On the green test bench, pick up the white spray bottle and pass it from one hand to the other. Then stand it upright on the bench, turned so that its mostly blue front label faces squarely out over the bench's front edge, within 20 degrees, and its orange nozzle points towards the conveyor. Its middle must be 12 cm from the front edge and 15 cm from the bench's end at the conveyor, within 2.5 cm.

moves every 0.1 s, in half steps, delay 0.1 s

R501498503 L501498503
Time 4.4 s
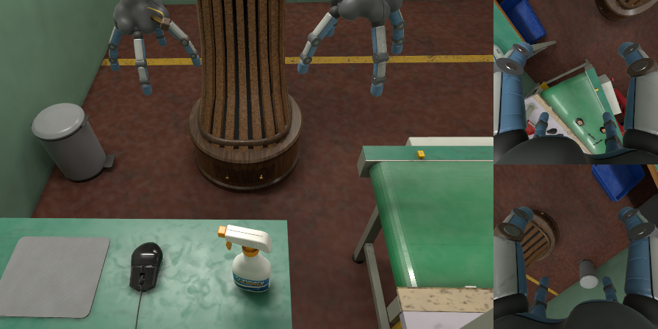C552 R437645452504600496400504501195t500390679i609500679m500609679r391500679e368585534 L555619417499600500471500596196t500610679i610500679m500390679r390500679e484551493

Le510516502
L503500503e524540511
L506500502e532554516
Le537554516
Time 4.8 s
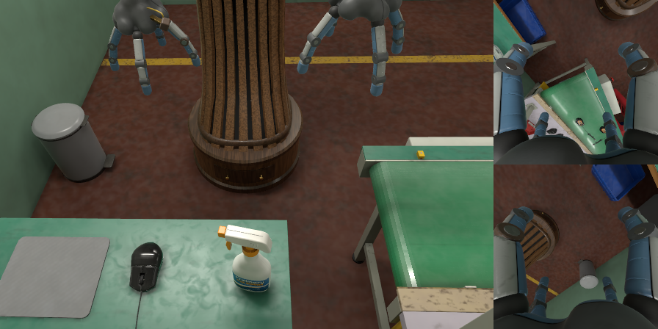C552 R437645451504600496400504501195t500390679i609500679m500609679r391500679e368585534 L555619417500600500471500596196t500610679i610500679m500390679r390500679e487559496

Le539554516
Le541550515
Le542546513
Le542544513
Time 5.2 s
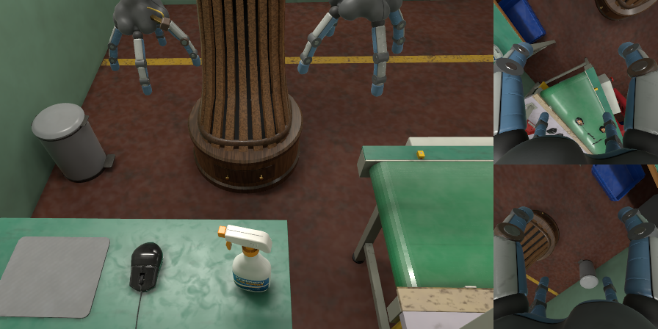C552 R437645452504600496400504501195t500390679i609500679m500609679r391500679e368585534 L555619417500600500471500596196t500610679i610500679m500390679r390500679e495570500

Le545540512
Le545536510
Le545534510
L503500503e545532510
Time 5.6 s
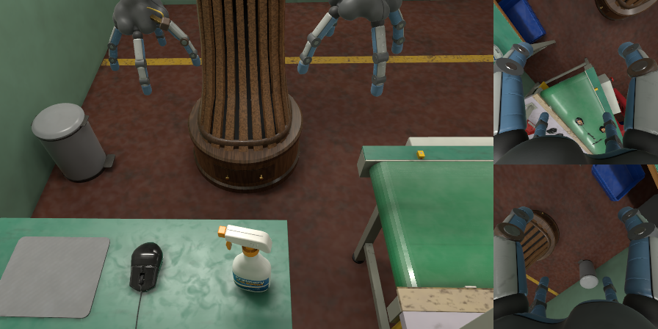C552 R437645452504600496400504501195t500390679i609500679m500609679r391500679e368585534 L555619417500600500471500596196t500610679i610500679m500390679r390500679e505579503

Le546528508
Le537522505
hold
hold
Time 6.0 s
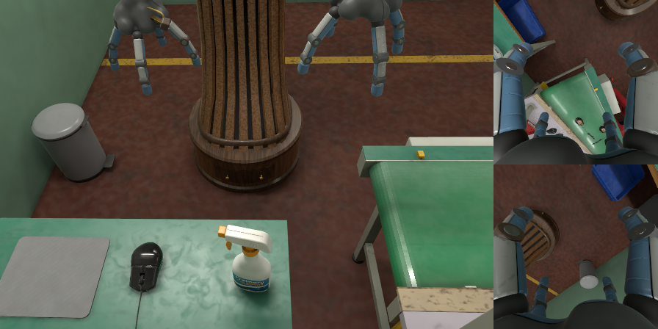C552 R437645452504600496400504501195t500390679i609500679m500609679r391500679e368585534 L555619417500600500471500596196t500610679i610500679m500390679r390500679e512584505

hold
Lt500497500i498500500m500502500r502500500
Lt500499500i490500503m500510503r504500501
Li484500505m500516505
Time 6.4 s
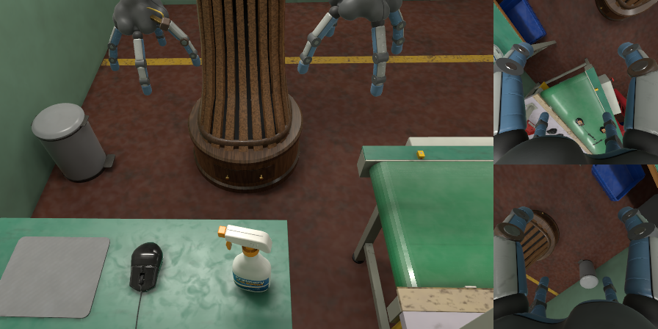C552 R437645452504600496400504501195t500390679i609500679m500609679r391500679e368585534 L555619417499600500471500596196t500608679i607500679m500393679r392500679e512584505

Lt500498500i484500505m500516505r505500501
Lt500498500i483500504m500517504r504500500
Lt500498500i483500503m500517503r504500500
Lt500496500i483500502m500517502r504500500
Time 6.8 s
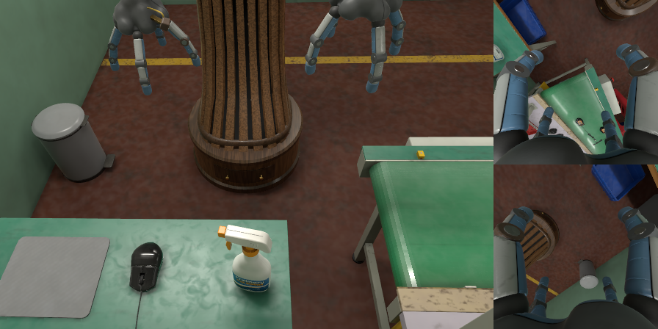C552 R437645452504600496400504501195t500390679i609500679m500609679r391500679e368585534 L555619417499600500471500596174t500606679i587500685m500413685r397500680e512584505

Lt500495500i483500501m500517501r505500500
Lt500494500i483500500m500517500r505500500
Lt500493501i483500500m500517500r505500500
Lt500492501i485500499m500515499r505500500
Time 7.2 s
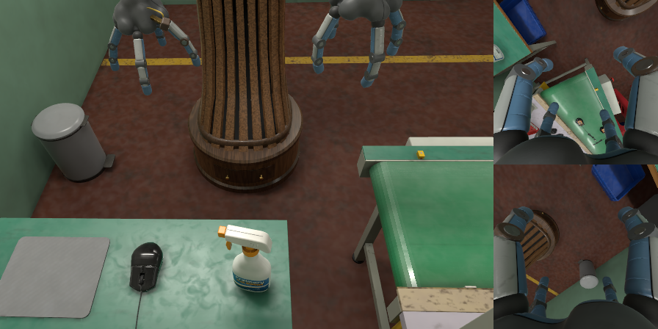C552 R437645452504600496400504501195t500390679i609500679m500609679r391500679e368585534 L555619417499600500471500596147t500599679i567500686m500433686r403500680e512584505

Lt500490500i488500499m500512499r505500500
Lt500490499i492500498m500508498r505500499
Lt500491499i494500498m500506498r505500500
L502498505i495500498m500505498r505500500
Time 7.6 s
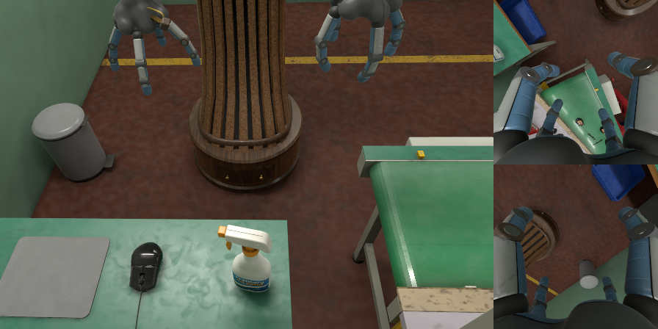C552 R437645452504600496400504501195t500390679i609500679m500609679r391500679e368585534 L555619417499600500471500596122t500587679i554500684m500446684r410500679e512584505

Lt500498500i495500498m500505498r505500500
Li495500498m500505498
L503500503i495500497m500505497r503500499
Li496500498m500504498
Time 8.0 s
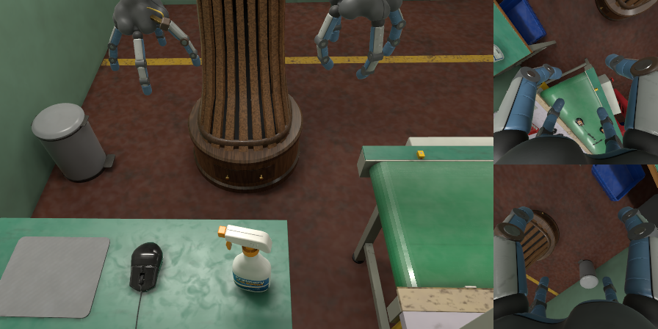C552 R437645452504600496400504501195t500390679i609500679m500609679r391500679e368585534 L555619417499600500471500596114t500585679i548500681m500452681r415500679e512584506

Li496500498m500504498
hold
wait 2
Re501506492 Le497500490
L504496501
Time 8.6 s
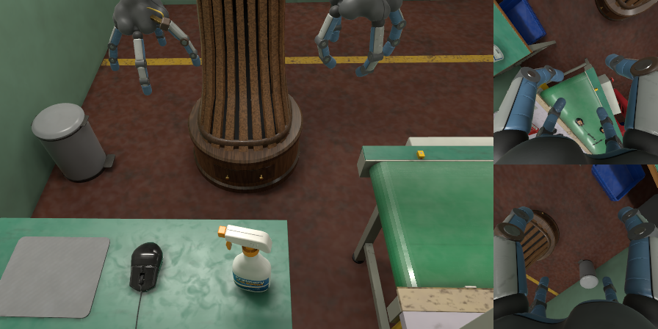C552 R437645452504600496400504501195t500390679i609500679m500609679r391500679e367586534 L555619417499600500471500596110t500585679i545500679m500455679r415500679e511584505

Re500512489 L502496501e487500484
R502496501e500514489 Le480498484
Re500518489 Le480500484
Re500516489 Le479498482
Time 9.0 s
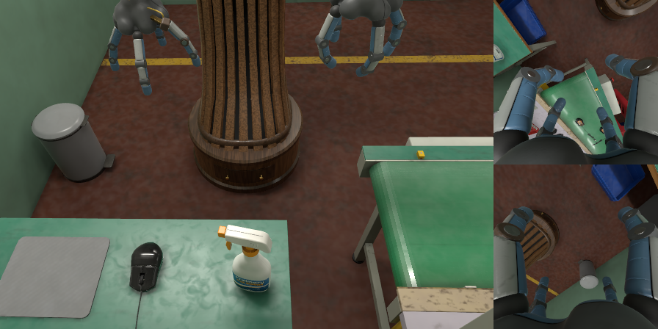C552 R437644451504600496400504501195t500390679i609500679m500609679r391500679e367589533 L555619417499600499471500596110t500585679i545500679m500455679r415500679e508585503

R503498503e500518489 Le479498482
Re498520487 Le477498481
Re498522487 Le478500479
Re499524485 L501498503e478500479
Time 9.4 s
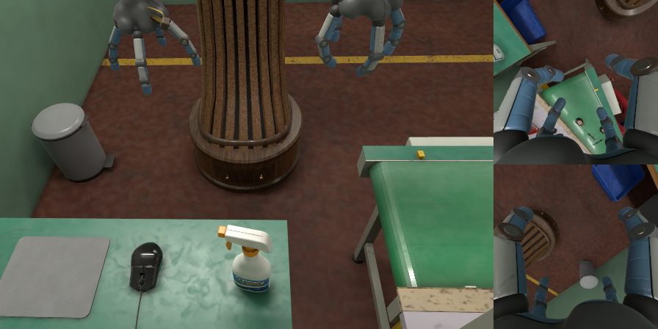C552 R437644452504600496400504501195t500390679i609500679m500609679r391500679e366594532 L555619417499600499471500596110t500585679i545500679m500455679r415500679e503585500

Re497524484 Le478500479
Re498526482 Le479500477
Re499528480 Le479500477
Re499528480 Le479500477
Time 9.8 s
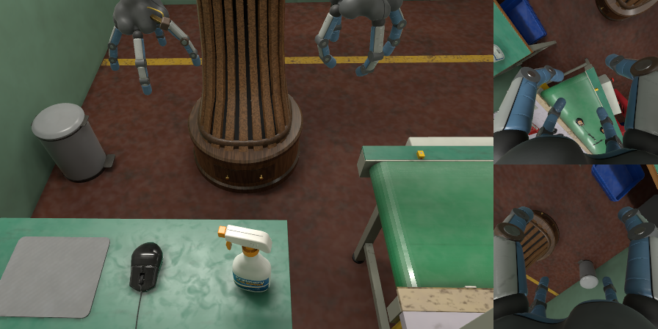C552 R437644452504600496400504501195t500390679i609500679m500609679r391500679e366600529 L555619417499600499471500596110t500585679i545500679m500455679r415500679e498586496

Re499528480 Le480500478
Re499528480 Le480500478
Re499528478 Le482500479
Re499528478 Le482500479
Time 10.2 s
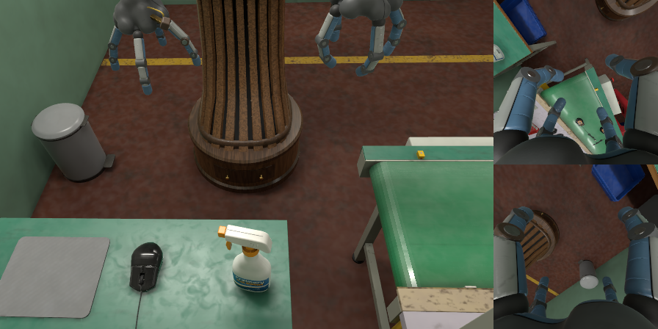C552 R437644451504600496400504501195t500390679i609500679m500609679r391500679e365606526 L555619417499600499471500596110t500585679i545500679m500455679r415500679e493586492

Re499528478 Le484498479
Re499528478 Le486498480
Re500526477 Le486500480
Re500526477 Le488502481
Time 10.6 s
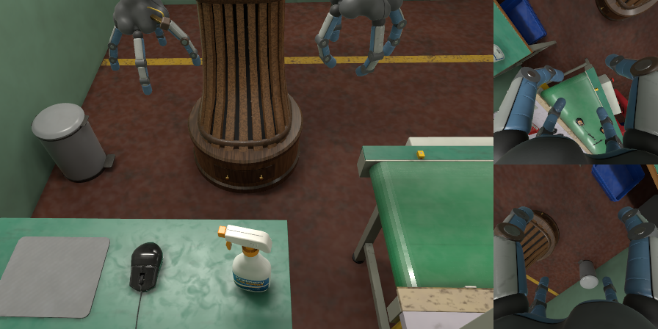C552 R437644452504600496400504501195t500390679i609500679m500609679r391500679e365612522 L555619417499600499471500596110t500585679i545500679m500455679r415500679e489586488

Re498524476 Le489502483
R501498503e494520475 Le491502484
Re489514472 Le493502485
Re485506471 Le493502485
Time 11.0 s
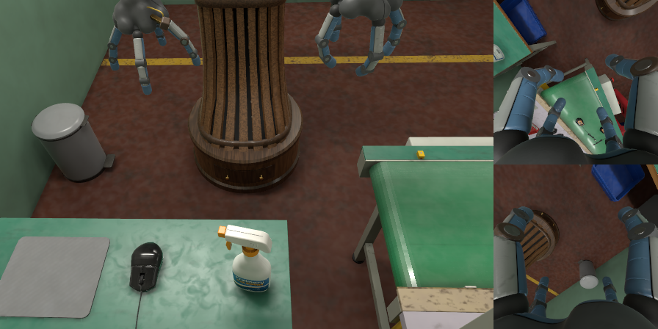C552 R437644452504600496400504501195t500390679i609500679m500609679r391500679e363617517 L555619417499600499471500596110t500585679i545500679m500455679r415500679e487587485

Re483504470 Le495502485
Re483504470 Le495504485
Re485504471 Le495504485
Re484502473 Le494502487
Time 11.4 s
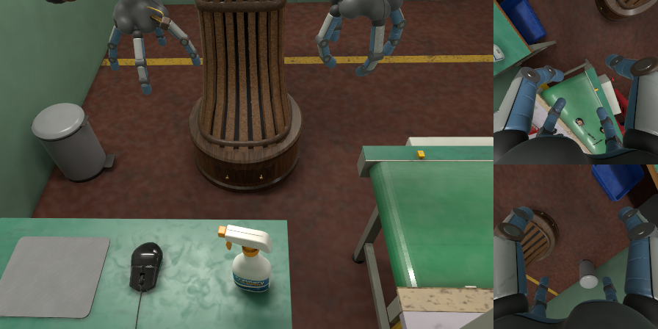C552 R437644452504600496400504501195t500390679i609500679m500609679r391500679e359618511 L555619417499600499471500596110t500585679i545500679m500455679r415500679e485588482

Re486502474 Le496502488
Re488504474 Le496504488
Re490506475 Le498506489
Re491506478 Le498504489
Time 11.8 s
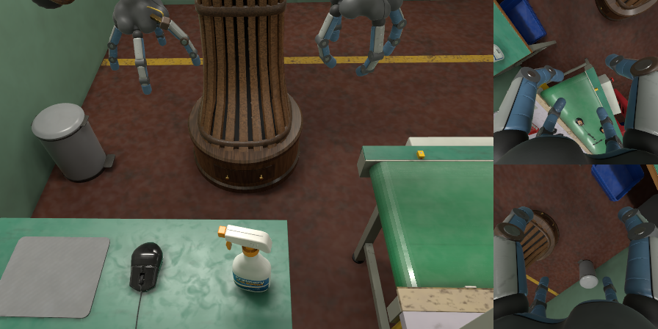C552 R437644452504600496400504501195t500390679i609500679m500609679r391500679e356619506 L555618417499600500471500596110t500585679i545500679m500455679r415500679e483589480

Re491504478 Le499504491
Re492504480 Le499506491
Re494506481 Le499504491
R502500501e494506481 Le501506492
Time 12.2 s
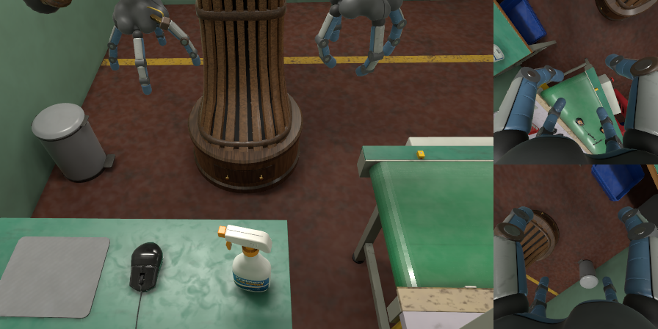C552 R437644452504600496400504501195t500390679i609500679m500609679r391500679e354620502 L555619417499600500471500596110t500585679i545500679m500455679r415500679e483590479

Re495504483 Le501506492
Re497504486 Le502504494
Re498504489 Le502502494
Re497502490 Le501504496
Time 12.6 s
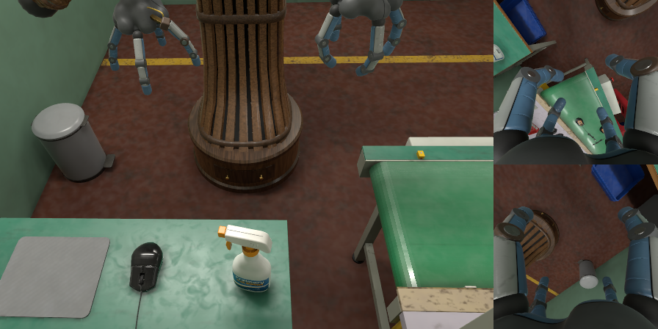C552 R437644451504600496400504501195t500390679i609500679m500609679r391500679e353621499 L555618417499600500471500596110t500585679i545500679m500455679r415500679e482590478

R503500503e497502490 Le501502496
Re499504491 L503502503e501502496
Le501506498
hold
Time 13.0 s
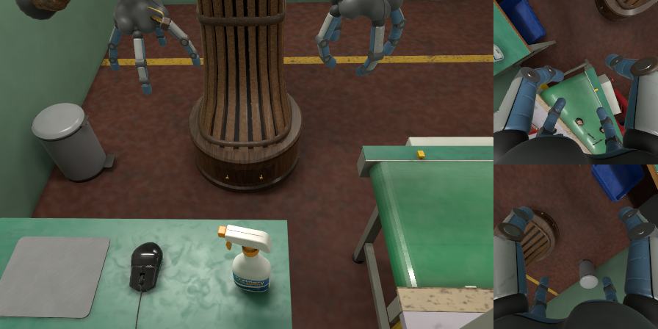C552 R437644452504600496400504501195t500390679i609500679m500609679r391500679e352622497 L555619417499600500471500596110t500585679i545500679m500455679r415500679e482591477

Re499500496 Le503502497
hold
hold
hold
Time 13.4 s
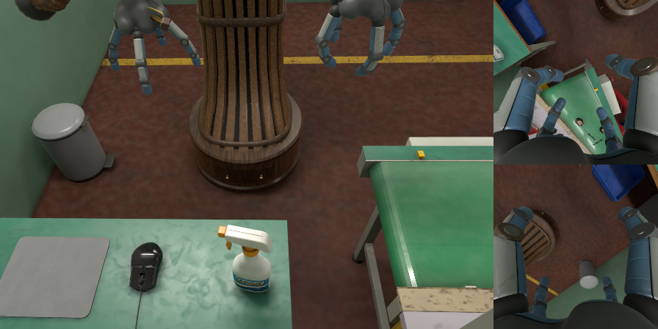C552 R437644451504600496400504501195t500390679i609500679m500609679r391500679e352621497 L555619417499600500471500596110t500585679i545500679m500455679r415500679e482591477

hold
R502500494498498495500t500502500i498500500m500498500r502500500e491500507 L495506496493500502500e492494505
R500502483493496489500t500508500i492500500m500492500r508500500e481496517 L487512489487498506500e480484514
R498502471491494484500t500512500i488500500m500488500r512500500e468494529 L476520483480496508500e464468523
R497502463487490476500t500511500i489500500m500489500r511500500e464496540 L470526476471496509500e455452535
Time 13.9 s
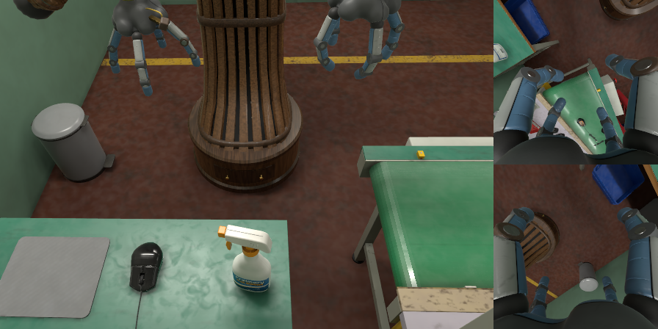C552 R437645449508599494400508499194t500393679i607500679m500607679r393500679e350621499 L554620416497600495470504595110t500585679i545500679m500455679r415500679e480589479

R498504454485488471500t500508500i489500500m500489500r511500500e465508549 L465532472466496511500e453446542
R496504452484488469500t500505500i489500500m500489500r511500500e478532549 L462536469465494513500e458466540
R498504448482490468500t500505500i489500500m500489500r511500500e491554548 L461538467464494512500e464498536
R500506447482490468500t500506500i496500500m500496500r504500500e501564545 L464540465464494512500
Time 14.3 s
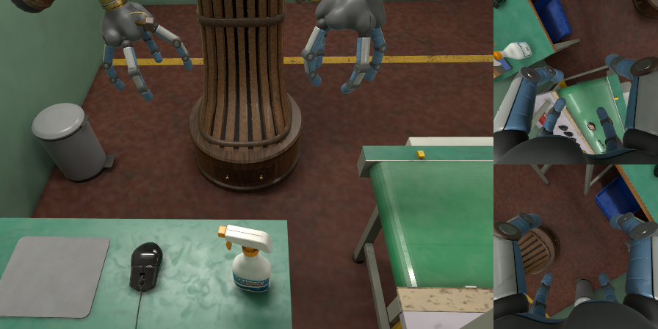C552 R437646438531594485405529488164t500406679i590500679m500590679r410500679e343625510 L544628408488595470465525590110t500585679i545500679m500455679r415500679e468580489

R498506448482488468500t500507500i496500500m500496500r504500500e513568539 L464538465464494512500
R498506448482488468500t500503500i500500499m500500499r501500500e526578533 L462538465464494512500e473554533
R498506448482490468500t500503500i487500500m500487500r513500500e533576527 L460538464464496512500e475562533
R498506448484490469500t500499500i499500500m500499500r501500500 L462540463462496512500
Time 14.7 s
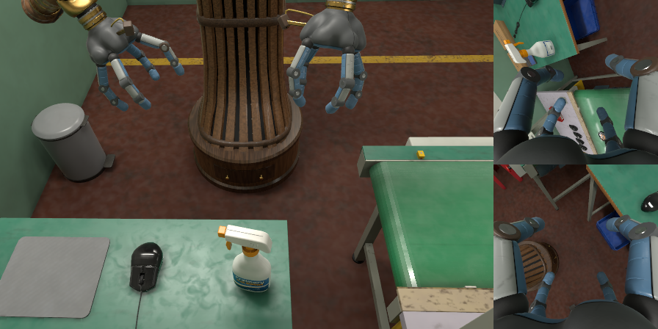C552 R437647426554581478416549475153t500413679i585500679m500585679r415500679e347640517 L536636398482582446458544580110t500585679i545500679m500455679r415500679e462589496

R500506449484490469500t500502500i498500500m500498500r501500500 L462540463461494513500
R500508449481490470500t500503500i504500500m500504500r496500500 L461540462463494514500
R500508449481490470500 L461542460463494514500
R500508449484488469500 L460542458463494514500e488558532
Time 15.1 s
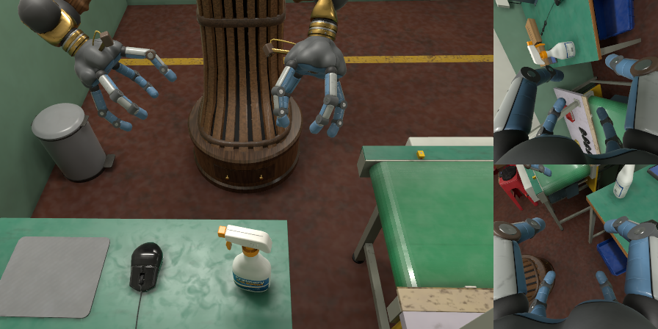C552 R437648414573564475432562461148t500415679i583500679m500582679r417500679e354650519 L526644389477563425450558564110t500585679i545500679m500455679r415500679e458599503

R498506446484490469500 L460544458461496513500e490560533
R498506446483490470500 L459544455462496512500
R500508449483490470500 L458546453464494512500
R500508449484490469500e535508468 L457546448463494514500
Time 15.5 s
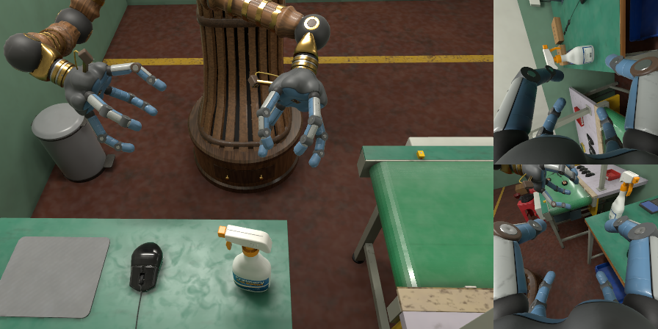C552 R437649402588542477452571448148t500416679i583500679m500583679r417500679e362655515 L517653378475538411442568545110t500585679i545500679m500455679r415500679e457613509

R500508447484490469500 L457548444461494513500
R500506447483490470500 L456550439464494512500e530582511
R504506455486492474500 L460548441470496512500e535568498
R503504463489494479500 L467540443475496510500e539556487
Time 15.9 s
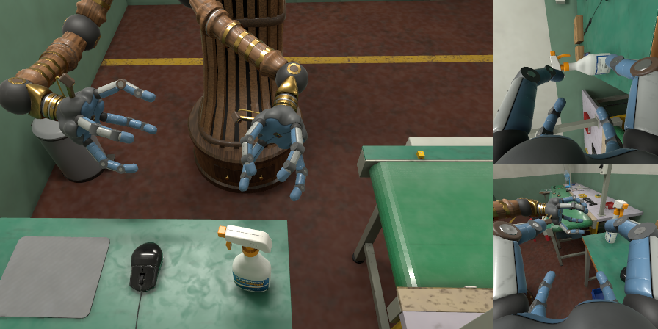C552 R436650390597518481474572436148t500416679i583500679m500583679r417500679e370654505 L507663364477512403434571525110t500585679i545500679m500455679r415500679e463629512

R503502474491496484500 L480530456483496505500
R502500482493498489500 L488518470
R503498492496500494500 L495506485497500501500
hold
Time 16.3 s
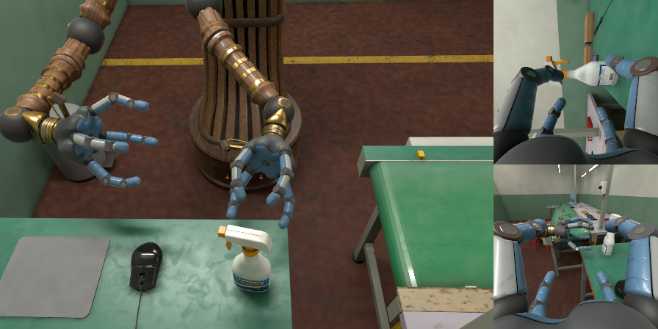C552 R437651384599506484485571431148t500416679i583500679m500583679r417500679e375653500 L503668355478502402431571517110t500585679i545500679m500455679r415500679e467634509

R503496503500500500500
hold
hold
L502498501
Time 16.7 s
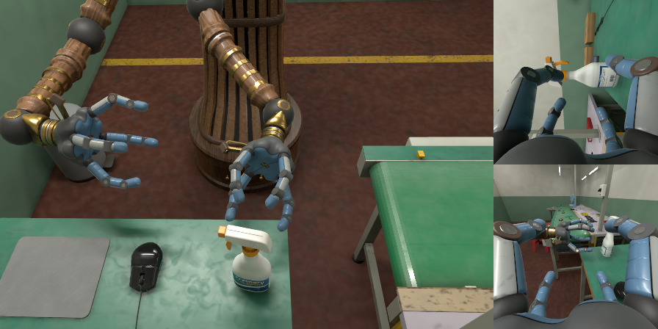C552 R437650384599505484485571431148t500416679i583500679m500583679r417500679e375653500 L503668355478502402431571517110t500585679i545500679m500455679r415500679e468634509

Re498502493 Le500504494
R501496503e496510492 Le498510493
Re495516492 Le496514494
Re495518490 Le494514493
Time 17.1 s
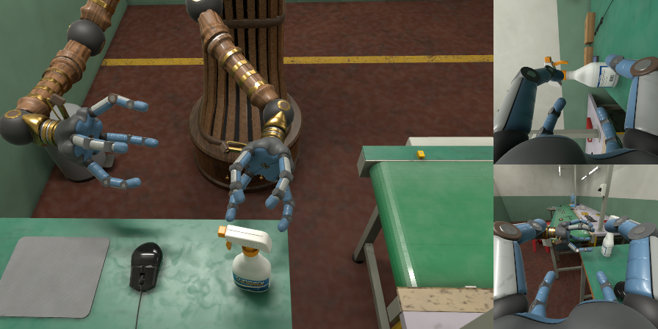C552 R437650384599505484485571431148t500416679i583500679m500583679r417500679e374655500 L503668355478502402431571517110t500585679i545500679m500455679r415500679e466636509

Re495524490 Le492516493
Re495526490 L502494501e492518493
Re495526490 Le492518493
Re495524490 Le494518493
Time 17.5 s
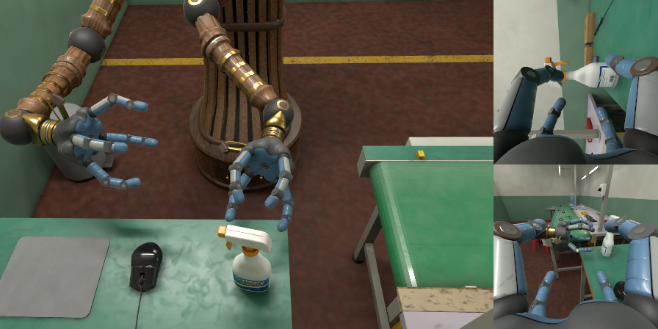C552 R437650384599505484485571431148t500416679i583500679m500583679r417500679e372662499 L503668355478502402431571517110t500585679i545500679m500455679r415500679e464639509

Re495522490 Le494518493
R503498503e495518490 L503500503e496516494
R503500503e497516490 Le498512495
Re499512491 Le498510493
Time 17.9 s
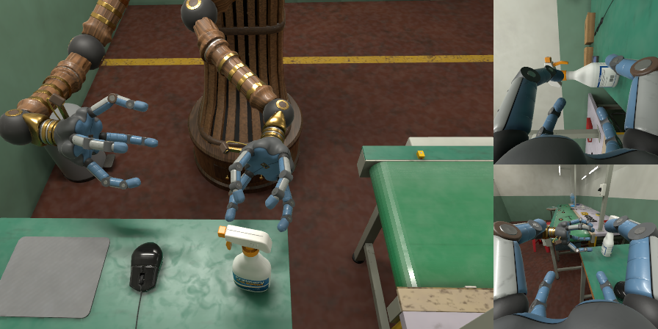C552 R437651384599505484485571431148t500416679i583500679m500583679r417500679e370667498 L503668355478502402431570517110t500585679i545500679m500455679r415500679e462642508

hold
hold
hold
hold
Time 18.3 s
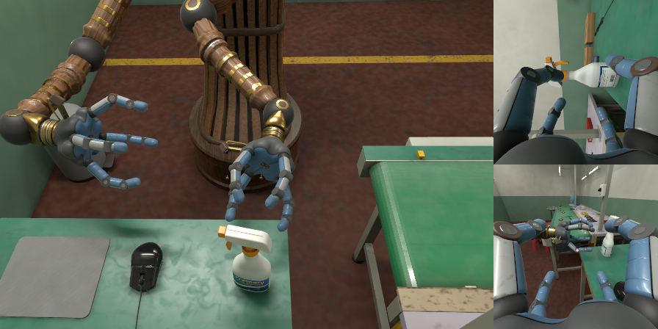C552 R437650384599505484485571431148t500416679i583500679m500583679r417500679e370667498 L503668355478502402431571517110t500585679i545500679m500455679r415500679e462643508

L504506489
L507512470
L507518451
L501524439500498500500e538508454
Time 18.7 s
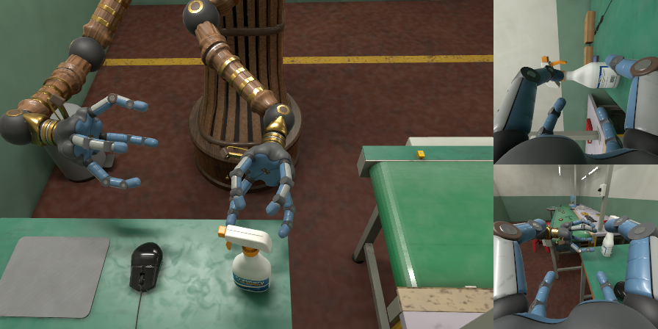C552 R437650384599505484485571431148t500416679i583500679m500583679r417500679e370668498 L503670350478502402431571517110t500585679i545500679m500455679r415500679e464644506

L494524430e545506446
L487518431e546504449
L490512445e541500458
L493508461e533500467
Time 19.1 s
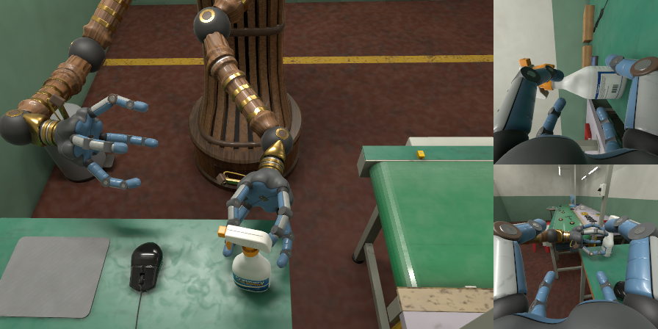C552 R437651384599505484485571431148t500416679i583500679m500583679r417500679e370668498 L501676333479502402431571516110t500585679i545500679m500455679r415500679e474645494

L496504475e526502475
L497504484e520502482
Le511498487
L500498500
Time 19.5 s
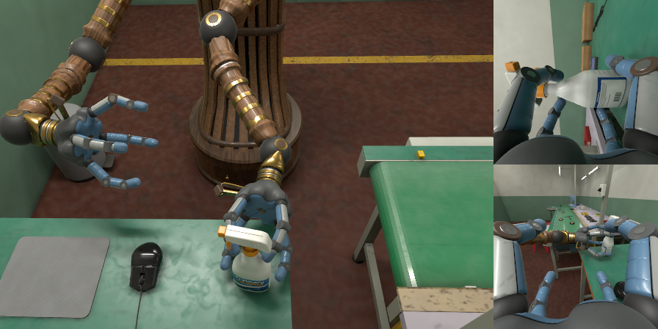C552 R437651384599505484485571431148t500416679i583500679m500583679r417500679e370668498 L500677329479502402431571516110t500585679i545500679m500455679r415500679e477645491

hold
hold
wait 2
L501494503t500490500i493500499m500507499r506500500
L501492503t500485500i487500499m500513499r512500500
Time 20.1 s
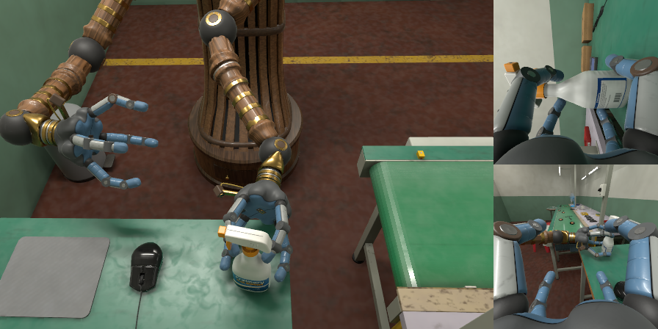C552 R437651384599505484485571431148t500416679i583500679m500583679r417500679e370668498 L500677329479502402431571516110t500585679i545500679m500455679r415500679e477645491

L501492503t500485500i487500500m500513500r513500501
L502492501t500488500i488500500m500508500r512500500
L499492502t500488500i501500500m500498499r512500500
L499492502t500488500i502499499r512500500
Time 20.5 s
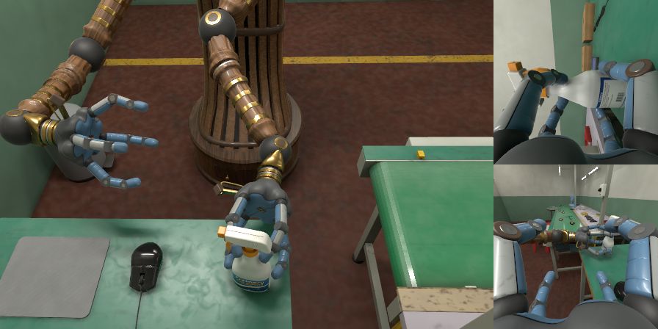C552 R437650384599505484485571431148t500416679i583500679m500583679r417500679e370668498 L500675329479502402431571516083t500567679i533501680m499464680r429500679e477644491

Lt500498500i493499498m502507498r503500500
L502494501t500495499i484499495m501518495r511501499
Lt500489497i477500491m500524491r521502496
Lt500485496i478499489m501523490r524502495
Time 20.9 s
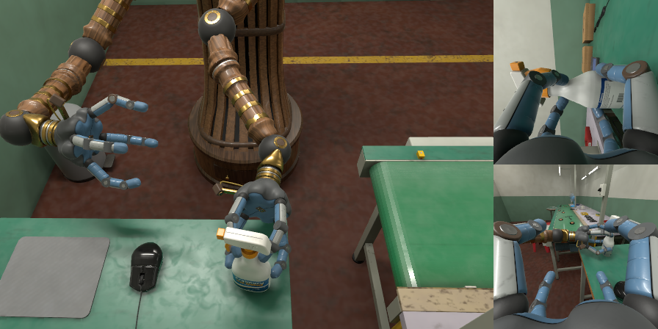C552 R437650384599505484485571431148t500416679i583500679m500583679r417500679e370668498 L500674329479502402431571516078t500564679i530502679m498466679r432498679e477643491

Li481497491m503520491r521504496
Li482496491r519506497
Li482495491m504520491r519507497
Lr519508497
hold
Lm505520491r519509497
hold
L503500503i482494492r519511497
L503492510500502500500
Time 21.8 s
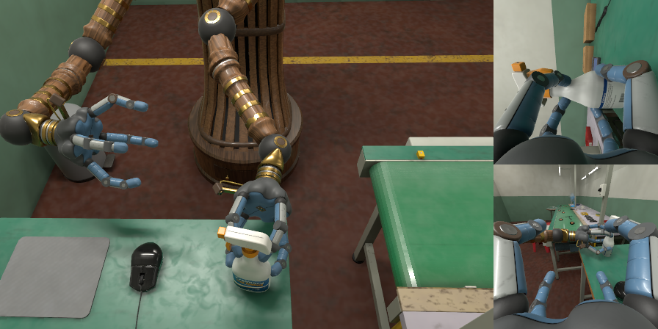C552 R437651384599505484485571431148t500416679i583500679m500583679r417500679e370668498 L500674329479501402431571516075t500562678i528503678m497468678r435497678e476643491

L503480516500506500500
L502466529500516500500i484492492m507518492r521511496
L502454541500524500500
L504458548500530500500e511498487
